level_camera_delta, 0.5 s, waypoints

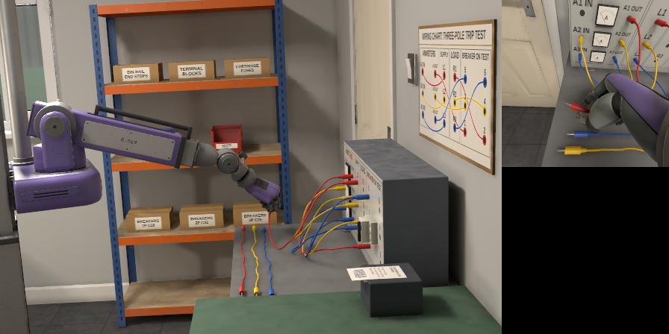R 41 517 2082, 11 86 50, 94 7 -32, 0, tips 16 36 122, 16 60 122, 7 33 73, -8 29 67, -17 31 59. Base. Camera 1391, -1 18 98, 100 5 0

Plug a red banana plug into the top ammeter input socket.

R557438508503555504500t501514495i502486496m500500498r500500497l500500497
